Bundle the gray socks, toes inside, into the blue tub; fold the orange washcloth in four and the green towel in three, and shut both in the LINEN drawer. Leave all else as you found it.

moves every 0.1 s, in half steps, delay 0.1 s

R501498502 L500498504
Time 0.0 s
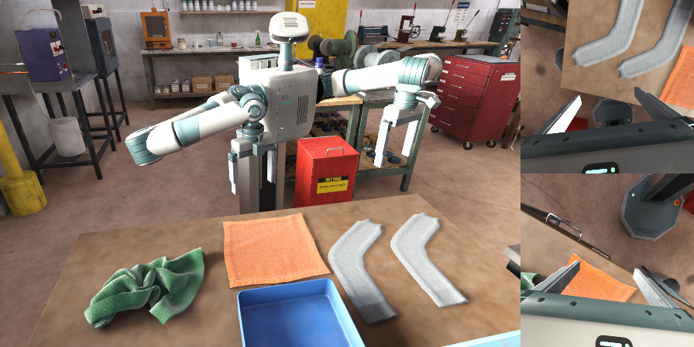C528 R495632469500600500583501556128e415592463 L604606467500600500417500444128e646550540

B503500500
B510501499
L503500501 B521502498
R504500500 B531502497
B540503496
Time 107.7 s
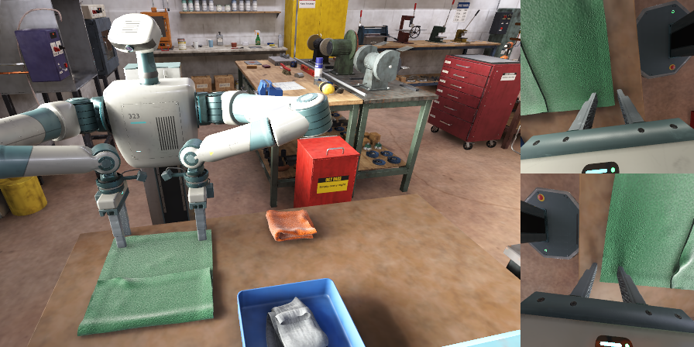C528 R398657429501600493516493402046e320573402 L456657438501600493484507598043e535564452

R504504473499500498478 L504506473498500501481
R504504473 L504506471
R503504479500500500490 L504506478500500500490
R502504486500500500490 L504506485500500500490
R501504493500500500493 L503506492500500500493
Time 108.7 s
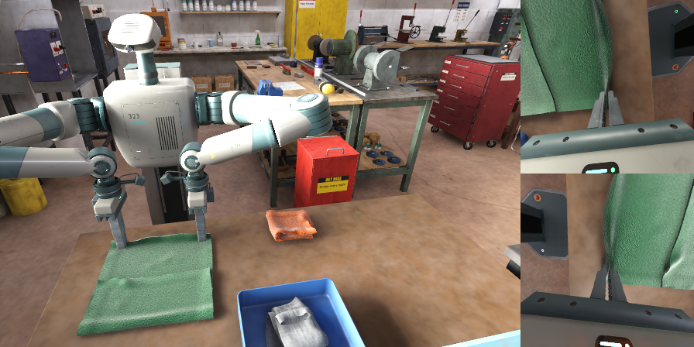C528 R399657424502600492516492402006e319572402 L457657432501600492484508598006e535564453

hold
hold
R498506501501500502490
hold
hold
hold
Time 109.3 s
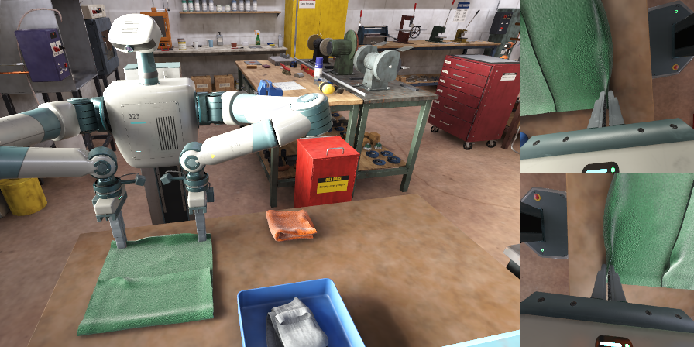C528 R398657424501600492516492402004e319572402 L457657432501600492484508598006e535564453

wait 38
R502472490504500500500 L503474487504500500500e497476504
R505440475510500502500 L505442475509500500500
R508416458512500501500 L505418457512500501500
R509412446512500501500 L508412449512500501490
R511418434512500501500 L511418436512500501500
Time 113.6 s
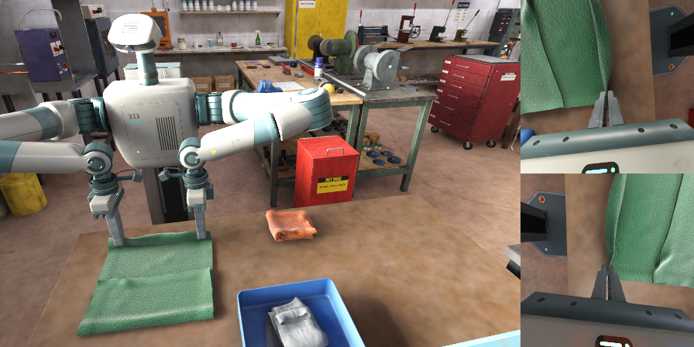C528 R399650420500600497516497401004e317567403 L457650428501600496484504599005e535559454

R512428422513500503500 L511428425513500503500
R516442411513500503500e513480500 L513442415513500503500
R517454404512500501500e525488496 L514454408513500503500
R517468400510500502500 L517468404510500502500
R517480400510500502500 L516480402510500502500e455508460
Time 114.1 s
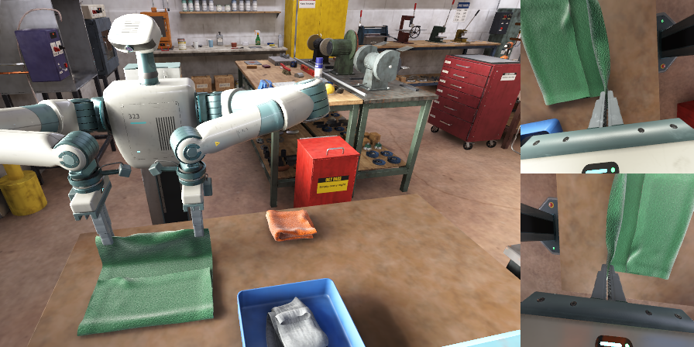C528 R402635402499600506516506402004e318561404 L460635411499600506484494599004e532554452

R517498400510500502500 L516496402510500502500
R517512400510500502500 L516512402512500501500
R517528404510500502500 L516528407512498501500
R515538410510500502500 L515538414510500502500
R514550421510500502500 L511550425510500502500e440550452
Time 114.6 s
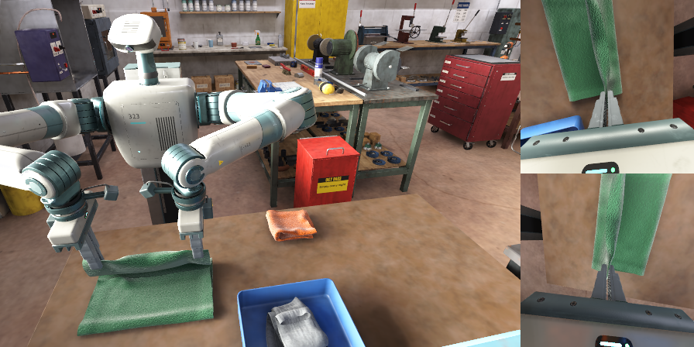C528 R406635380498599515516515403004e328565401 L464635390497599516484484597004e521559443

R511560432511500504500 L510560435509500500500e436552452
R509568446511500504500 L510568448511500499500e435558455
R506570459510500502500 L509568460509500500500e442560460
R504550476 L504550478507500501500
R502526490503500501500
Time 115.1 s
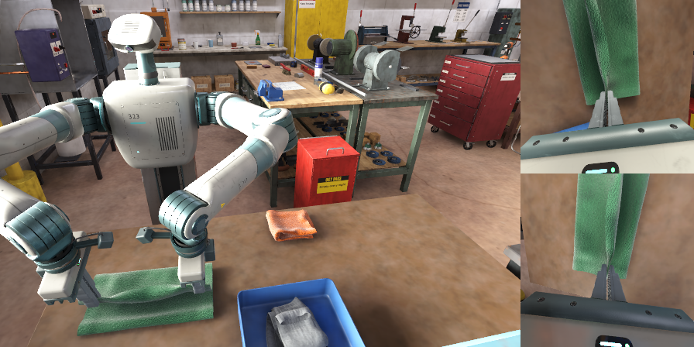C528 R408649364496597525516525405004e343577398 L466649375496597525484475596004e508571433

R500504500 L500504500
hold
hold
hold
hold
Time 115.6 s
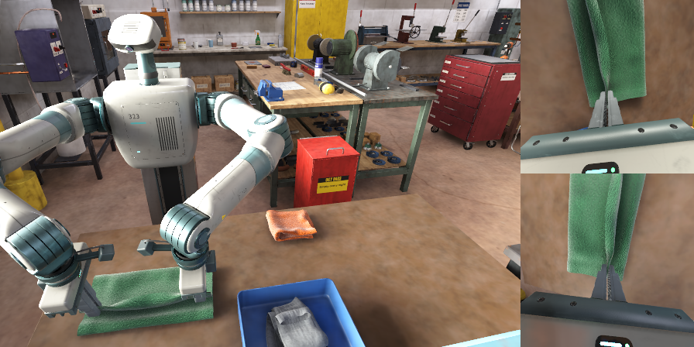C528 R409651364496597525516526405004e343577398 L466651374496597525484474595004e507572433

hold
hold
hold
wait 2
R501496497 L501496497
R502492490500500500510 L501492493500500500510
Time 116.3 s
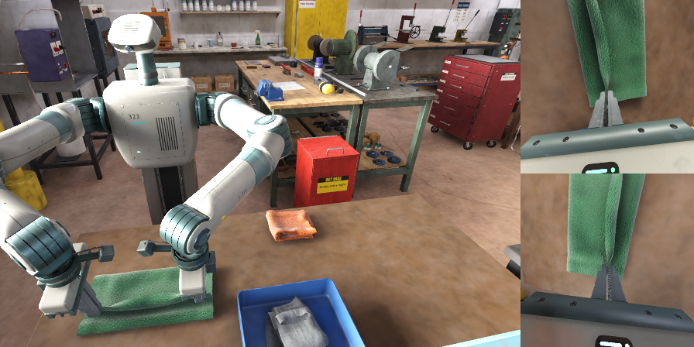C528 R409651363496597525516526405004e343577398 L466651374496597525484474595004e507572433

R503490487500500500506 L503490487500500500506
R503484487497500499516 L503484487497500499516
R501458497486500498500 L502460495487500497500
R498430510473500496521 L502432504475500495527
R497420535469500496500 L510420515469506496500e558432540
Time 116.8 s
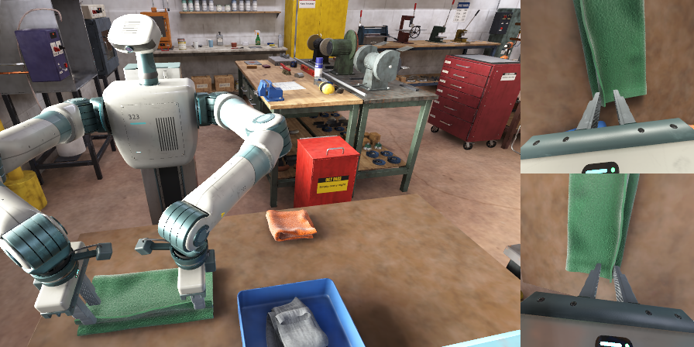C528 R409647361496598521516522404040e344576398 L467647371497598522484478596039e506571432

R498430559470498495500 L518428522472514498500
R501454582478496496500e442454514 L532454524482524500500
R504474597482496496500 L545474522488530499500
R503486608485496496500 L551486521491534500500
R502488615487496497500 L552486523491536500500
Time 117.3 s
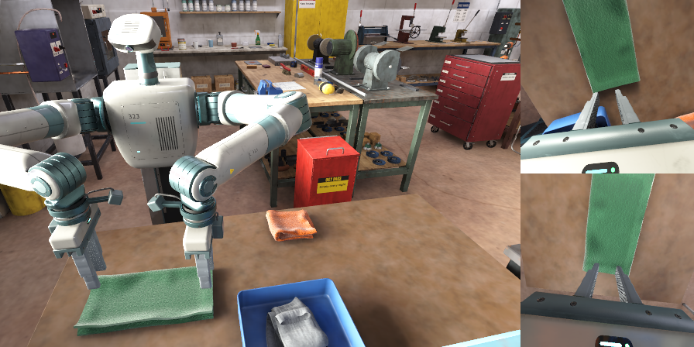C528 R409635375500600501518501402040e330563401 L473635375500600505498495600039e519560442

R501486618487496497500 L551486526492536502500
R502486611487496497500 L548484525494534501500
R501490578 L534490519496524500500
R500496540
hold
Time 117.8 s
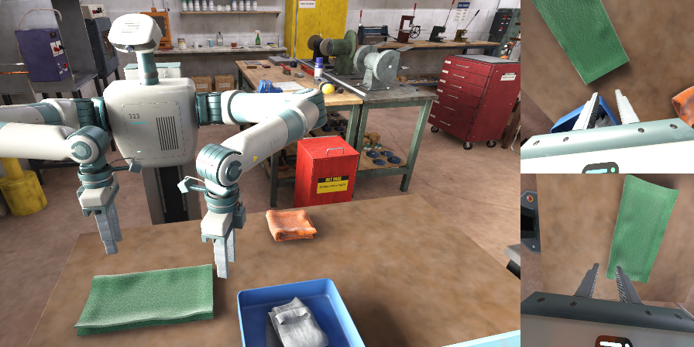C528 R410633397502600491521491403040e324558404 L483633380500600500522500598039e531560450

hold
L498498501
hold
hold
hold
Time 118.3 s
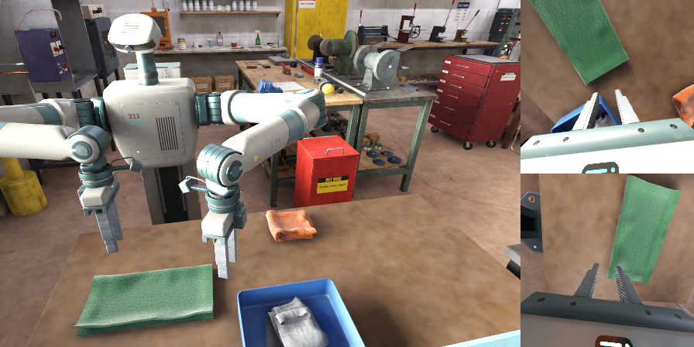C528 R410633397502600492521492402040e324558404 L483633379500600500522500597039e531560450

L499496503
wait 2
B497500500
B487501500
B473502500
B459503500
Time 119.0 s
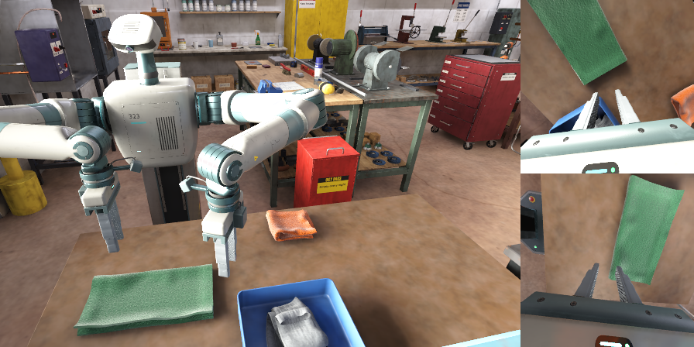C528 R410634400502600493521492402040e324558406 L483634382500600500522500597039e531559452

R499492512497500499500 B449504501
B442504501
B440504501
B441504500
B446504500
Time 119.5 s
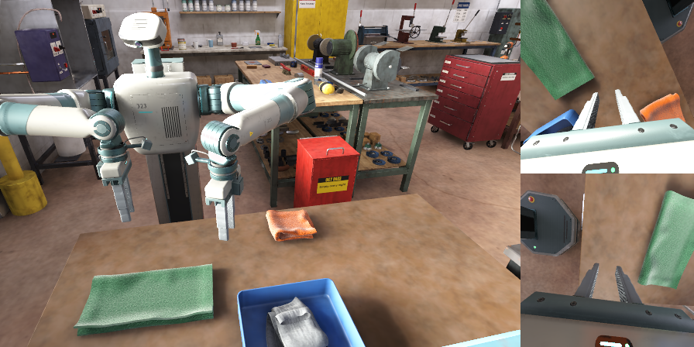C528 R406633430502600491521491403040e320558433 L479632413500600500522500598039e528559480

B454504501
B465503501
B478502500
hold
L498502496
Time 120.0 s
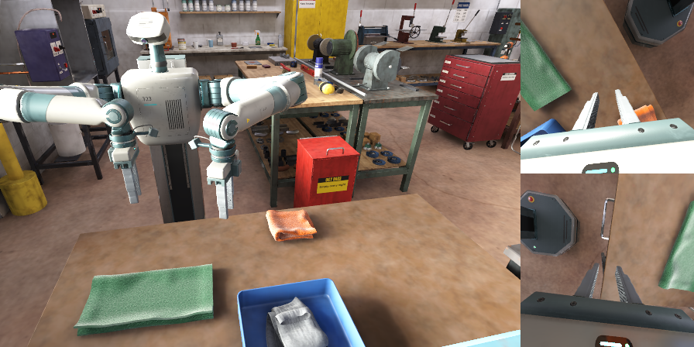C528 R404633450502600491521491403040e318558455 L477632433500600499522501598039e524560502

hold
hold
hold
hold
hold
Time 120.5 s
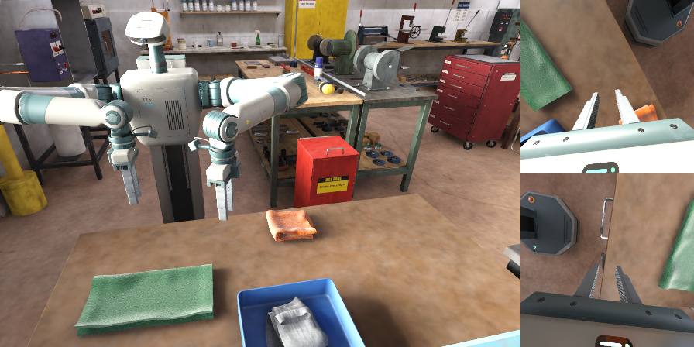C528 R404633449502600491521491403040e318558455 L477633432500600500522500598039e525559502

hold
hold
hold
hold
R509510518493500499500 L523500511498516501500
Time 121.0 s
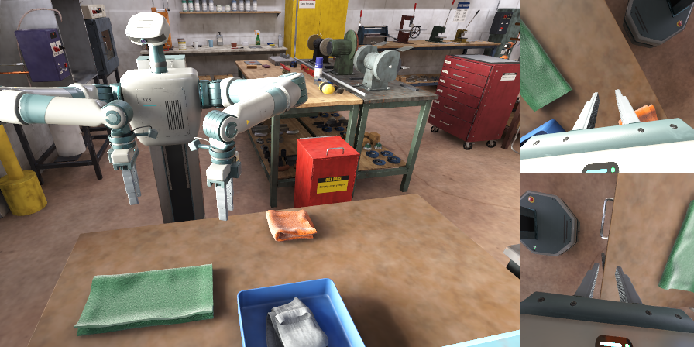C528 R404633449502600492521491403040e318558455 L477633432500600500522500598039e525560502

R520522530487500496500 L548502516496530504500
R530530541482500496500 L569504521495542507500
R533530544480500496500 L574504523495544507500
R533532544480500496500 L572506524495546507500
R530532543479500495500 L570506523494546505500e546520546
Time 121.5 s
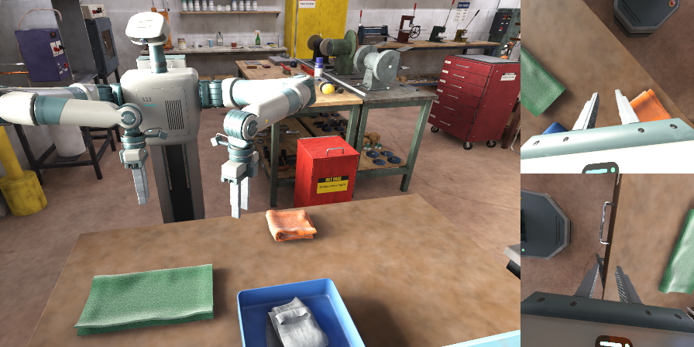C528 R409638456504598481520480404040e322559454 L488634435496600497545504589039e533563509

R528532542479500495500 L569504521494546505500e541514546
R528532542479500495500 L569502521494546505500
R528532542480500496500 L570504523495546507500
R530532543480500496500 L571504525495546507500
R530530543480500496500 L571506525495546507500
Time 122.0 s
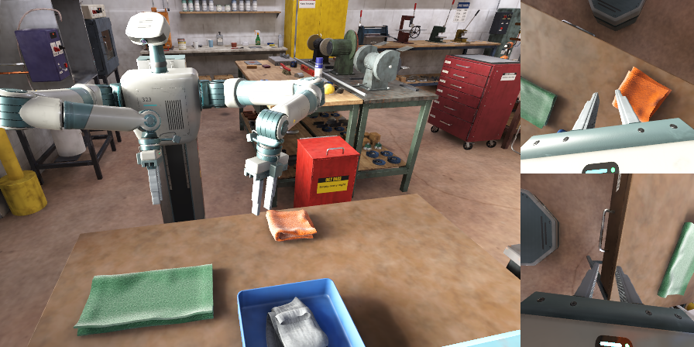C528 R416646465507593464519463409040e338561452 L505635440489599495575512565039e544568522

R530532541479500495500 L568506524494546505500
R530540537479500495500 L566506520494544505500
R530552529477500494500e594542504 L564508520496542504500e516516528
R536570518470500495500 L561510519495532503500e515510526
R541584506462500492503 L558514518496522502507
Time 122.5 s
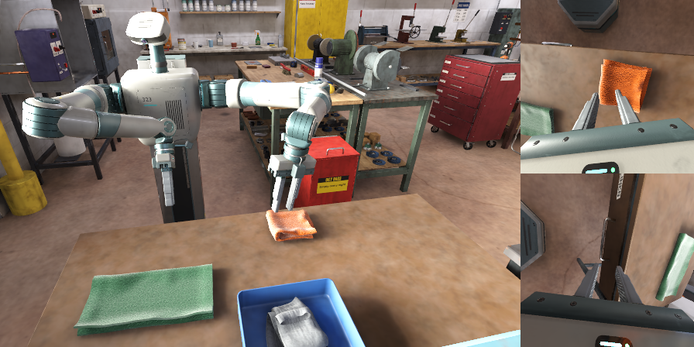C528 R423655472510586451518450415040e354567452 L519637444483598496590517540039e549572529

R546600497457500490500 L557516516496514500500
R546608490454500489500 L555518515496512500526
R549612486453500490500 L554520513496510500500
R545606486455500491500 L549518513496510500500
R532574493470498493500 L532512511
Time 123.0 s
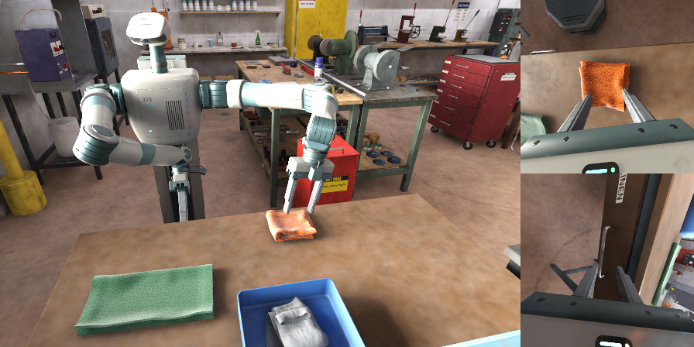C528 R434677470515566426513424436043e380589458 L532642447482598495594519529072e553574535

L516504505
R502508499495500498500
hold
hold
hold
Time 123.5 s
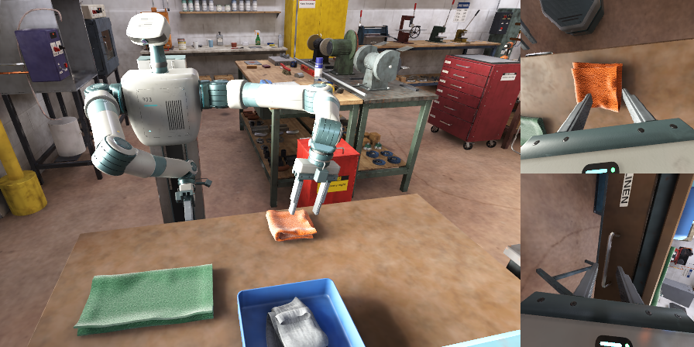C528 R437684469517557420512418444043e388600463 L535643447482598494594519527072e554576537

hold
R496498500
R496500500
hold
hold
